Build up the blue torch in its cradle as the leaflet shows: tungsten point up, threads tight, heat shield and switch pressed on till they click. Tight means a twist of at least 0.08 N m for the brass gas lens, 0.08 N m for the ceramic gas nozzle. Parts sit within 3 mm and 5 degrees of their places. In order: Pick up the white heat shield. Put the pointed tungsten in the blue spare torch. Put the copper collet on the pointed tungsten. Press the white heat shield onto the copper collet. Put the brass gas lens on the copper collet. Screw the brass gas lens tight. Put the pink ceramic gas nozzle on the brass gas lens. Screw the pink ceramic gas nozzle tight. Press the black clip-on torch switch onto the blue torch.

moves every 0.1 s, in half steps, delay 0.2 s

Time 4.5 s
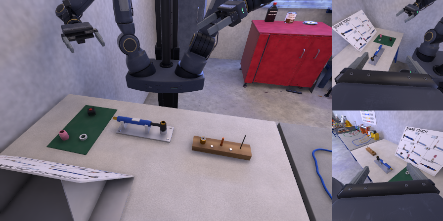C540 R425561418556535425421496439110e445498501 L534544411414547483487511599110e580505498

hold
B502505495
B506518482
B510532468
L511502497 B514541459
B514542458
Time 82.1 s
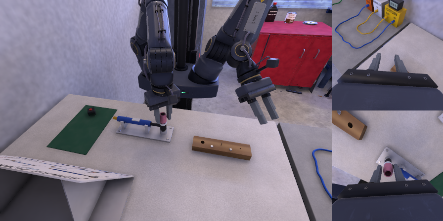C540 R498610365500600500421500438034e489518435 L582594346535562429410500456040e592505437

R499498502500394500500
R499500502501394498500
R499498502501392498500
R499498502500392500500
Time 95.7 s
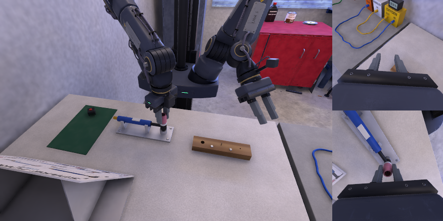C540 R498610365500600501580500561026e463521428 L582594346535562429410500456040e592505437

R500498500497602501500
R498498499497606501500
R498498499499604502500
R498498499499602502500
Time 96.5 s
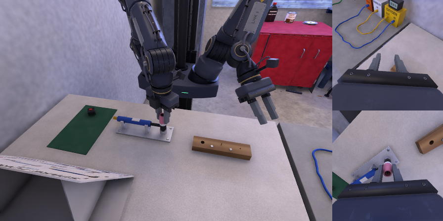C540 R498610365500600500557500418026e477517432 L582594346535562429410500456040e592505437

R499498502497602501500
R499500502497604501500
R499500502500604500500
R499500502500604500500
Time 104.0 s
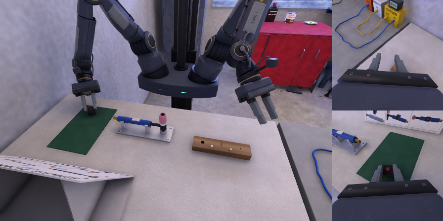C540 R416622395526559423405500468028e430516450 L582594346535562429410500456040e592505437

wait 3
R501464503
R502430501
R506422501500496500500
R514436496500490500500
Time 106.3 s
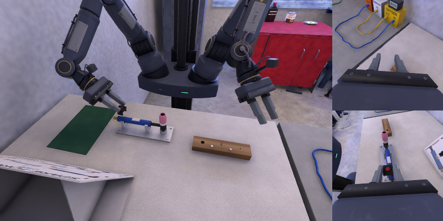C540 R461605376578559480475500403028e444517438 L582594346535562429410500456040e592505437

R501498503500500500500
hold
hold
hold
hold
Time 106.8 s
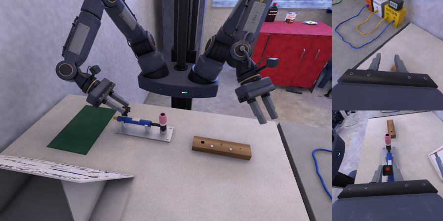C540 R463605375579558481477500403028e444517437 L582594346535562429410500456040e592505437

hold
R520502493e515502490
R541504484
R547506483
R540506486
R523510492
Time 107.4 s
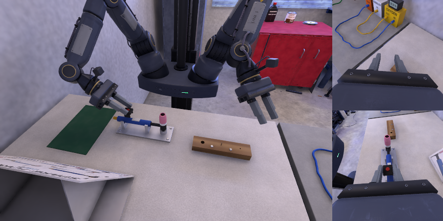C540 R468605373579559481477500403028e448518435 L582594346535562429410500456040e592505437

R508514498
R499514502
R499514502
R501516503
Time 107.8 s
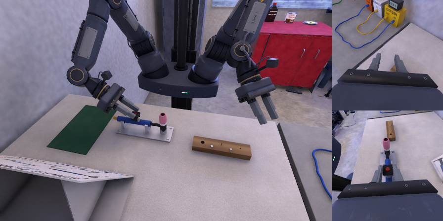C540 R472608371579558481477500403028e448519433 L582594346535562429410500456040e592505437

R501514503
R499508502
hold
hold
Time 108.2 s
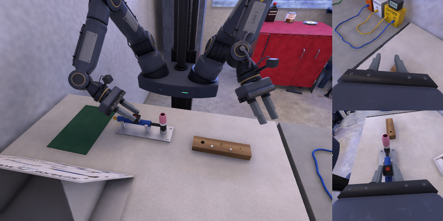C540 R472612371579558481477500403028e448521432 L582594346535562429410500456040e592505437

hold
hold
hold
R498498503
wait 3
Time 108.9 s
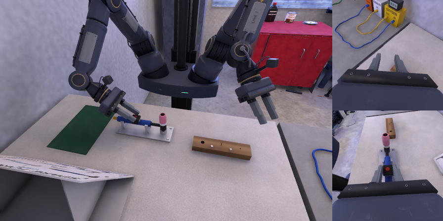C540 R472612371579558481477500403028e448521432 L582594346535562429410500456040e592505437

R499504502
R502510501
R502514501
R503518502
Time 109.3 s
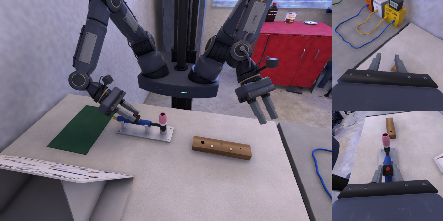C540 R472612371579558481477500403028e448521431 L582594346535562429410500456040e592505437

R503520502
R503516502
R501508503
R498500503
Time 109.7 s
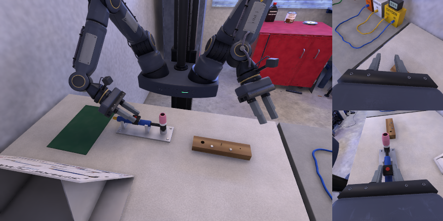C540 R472612371580557481477500403028e447522431 L582594346535562429410500456040e592505436

R498496503
R498494503
R499492502
R499492502
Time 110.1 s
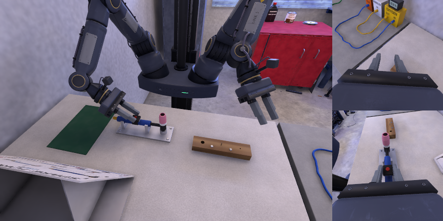C540 R472612371579558481477500403028e448521432 L582594346535562429410500456040e592505437

hold
hold
hold
R496498502
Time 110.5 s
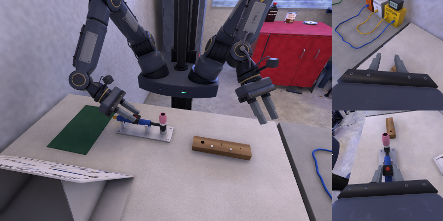C540 R472611371579559482477500403028e448520432 L582594346535562429410500456040e592505437

R496502502
R498504503
R499504502500500500527
R499502502
hold
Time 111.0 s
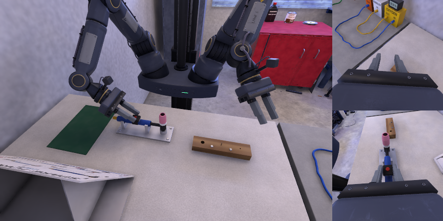C540 R472612371579558481477500403028e447521431 L582594346535562429410500456040e592505437

hold
hold
hold
R498494503
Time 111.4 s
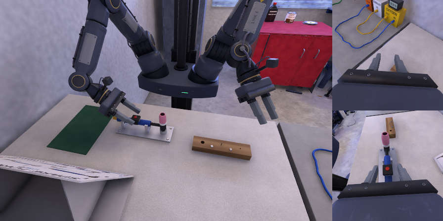C540 R472613371579558481477500403055e447521431 L582594346535562429410500456040e592505437

R485474505
R470452508
R454440513e495478529
R444436514
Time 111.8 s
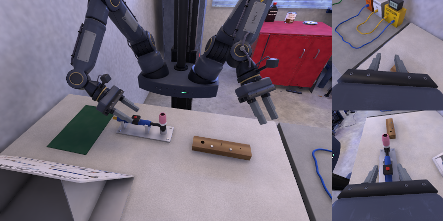C540 R467605372579558481477500403055e447519434 L582594346535562429410500456040e592505437

R436432516
R425430519
R421430522
R426434520
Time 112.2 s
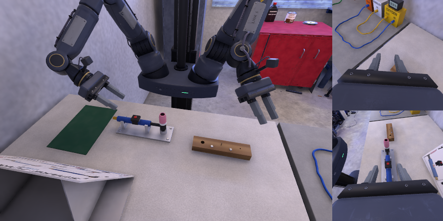C540 R454592375579559481477500403055e443515442 L582594346535562429410500456040e592505437

R454458513
hold
R502498501
hold
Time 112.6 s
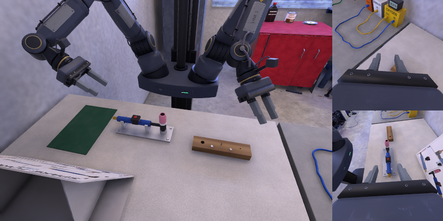C540 R444583378579558481477500403055e440514445 L582594346535562429410500456040e592505437

hold
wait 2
R503500502
hold
hold
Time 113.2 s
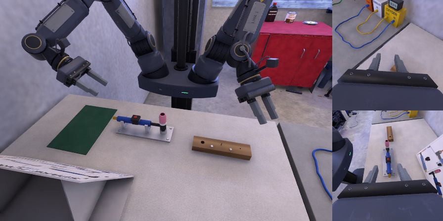C540 R444584378579558481477500403055e440514445 L582594346535562429410500456040e592505437

R499498502
hold
hold
hold
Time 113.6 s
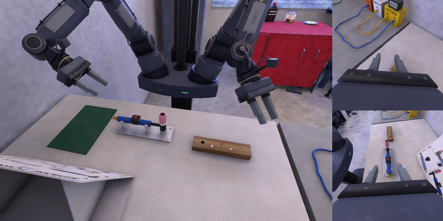C540 R444583378579558481477500403055e440514445 L582594346535562429410500456040e592505437

hold
hold
hold
hold
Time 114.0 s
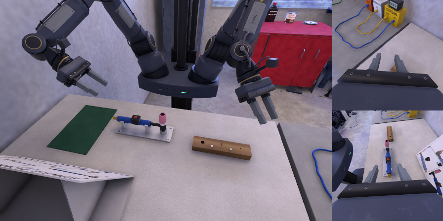C540 R444583378579558481477500403055e440514445 L582594346535562429410500456040e592505437

done
